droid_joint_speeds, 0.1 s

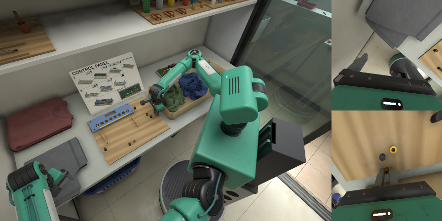R joints 88 49 -98 124 -97 83 18, 460 -190 873, 0 0 -100, 84 -54 0, 14. L joints 116 64 -112 95 101 -90 29, 584 443 1021, 1 0 -100, 0 -100 0, 110. Torso joints 585. Base. Camera 180 417 1752, 20 -59 -78, -91 -40 6

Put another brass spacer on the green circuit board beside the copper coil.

[0.16, 0.02, 0.14, 0.05, 0.23, 0.16, 0.00, 1.00, 0.00, 0.01, 0.00, 0.00, 0.00, 0.00, 0.00, 0.00, 0.001, 0.000, 0.000, 0.00]
